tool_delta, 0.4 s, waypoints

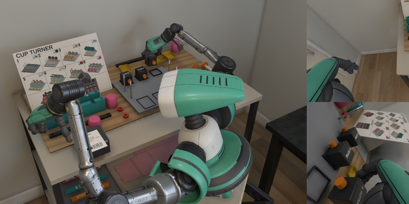R -23 955 1660, -26 89 37, -88 -6 -48, 45, tips 15 14 124, 24 74 125, 6 74 125, -10 40 59, -21 40 53. L -307 696 760, 0 100 0, 92 0 -38, 96, tips 15 12 123, 24 -105 124, 6 -106 125, -10 -40 66, -21 -39 59. Base. Camera 1064, 0 61 80, 100 1 0

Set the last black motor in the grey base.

R547493492495504496485t501522496i499488498m499488497r500501498l500501498 L499500500t500500500i500500500m500500500l499500500 B500500500
